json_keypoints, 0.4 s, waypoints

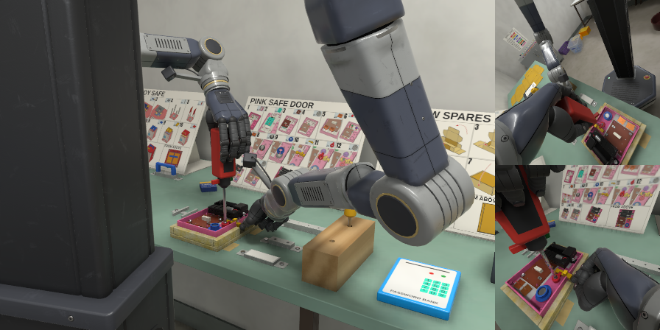R 476 -3 28, 9 66 -74, 99 -14 0, 0, tips 21 44 81, 18 47 124, 6 44 75, -10 40 66, -22 39 60. L 472 47 199, -1 2 -100, 74 67 0, 36, tips 17 -22 124, 23 -73 126, 6 -72 125, -13 -69 122, -28 -85 110. Base. Camera -414 -250 428, 93 25 -27, 26 -97 -1
{"right": {"points": [465.2, -82.5, 116.9, 466.5, -1.5, 27.8, 486.3, -4.2, 27.9], "thumb": [20.8, 43.7, 80.6], "index": [17.7, 46.9, 124.3], "middle": [6.0, 43.6, 74.6], "ring": [-9.9, 40.4, 65.9], "little": [-22.4, 38.7, 60.2]}, "left": {"points": [473.4, 45.1, 318.5, 492.5, 65.6, 198.6, 451.3, 28.2, 198.5], "thumb": [16.8, -21.7, 124.1], "index": [22.8, -72.9, 125.7], "middle": [6.2, -71.6, 125.5], "ring": [-13.2, -68.6, 122.0], "little": [-27.8, -84.5, 109.7]}, "base": [0.0, 0.0, 0.000]}

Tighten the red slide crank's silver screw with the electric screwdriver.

{"right": {"points": [465.1, -82.5, 117.4, 466.4, -1.5, 28.3, 486.2, -4.2, 28.3], "thumb": [20.8, 44.0, 80.7], "index": [17.5, 48.0, 124.9], "middle": [6.1, 43.6, 74.5], "ring": [-9.9, 39.7, 66.1], "little": [-22.9, 38.7, 61.0]}, "left": {"points": [472.3, 44.1, 317.0, 483.4, 61.5, 197.1, 457.2, 30.5, 197.0], "thumb": [7.5, -62.8, 105.9], "index": [21.0, -49.1, 118.5], "middle": [6.0, -60.3, 121.8], "ring": [-12.6, -61.0, 119.8], "little": [-27.7, -84.4, 109.8]}, "base": [0.1, 0.0, 0.000]}
